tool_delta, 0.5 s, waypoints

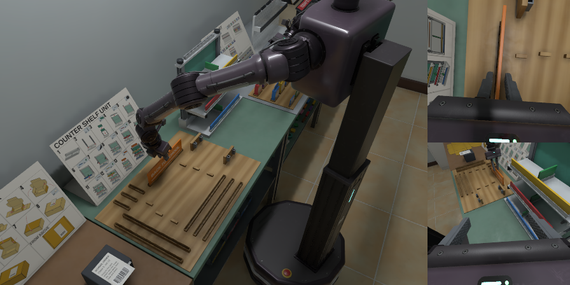R 255 824 1411, -66 54 -52, -62 0 79, 110. L -215 1060 1030, 17 94 29, 87 0 -50, 22. Base. Camera 1137, 0 69 72, 100 0 0

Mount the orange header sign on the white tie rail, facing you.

R500500500 L499500515500500500500 B500500500
